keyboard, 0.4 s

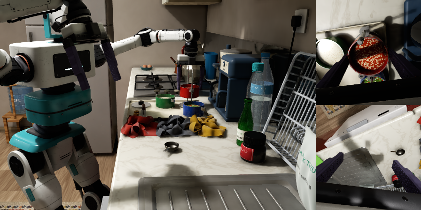R -162 176 820, 32 93 -19, 50 0 87, 128. L 164 341 1438, 0 100 -1, 100 0 6, 101. Base. Camera 446, 0 29 96, 100 0 0

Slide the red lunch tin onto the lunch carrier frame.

L> f10 x10
